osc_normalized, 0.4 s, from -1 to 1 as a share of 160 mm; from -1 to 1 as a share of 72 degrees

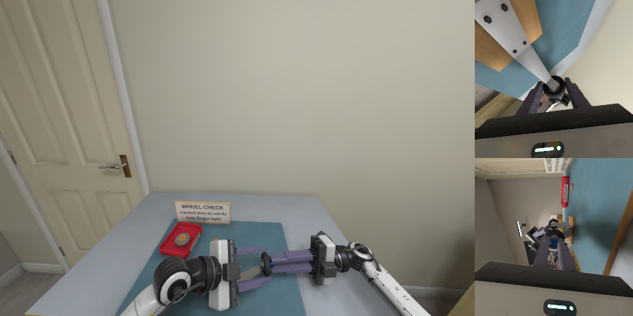R 454 -186 93, 12 99 0, -18 2 -98, 21. L 460 -155 91, 27 -85 -44, 77 -9 63, 58. Base. Camera 161 -18 537, 92 -19 -35, -20 -98 0

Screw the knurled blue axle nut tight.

[0.000, 0.000, 0.000, 0.000, 0.000, 0.000, 0.37, 0.000, 0.000, 0.000, 0.000, 0.000, 0.000, -0.26, 0.000, 0.000, 0.000]
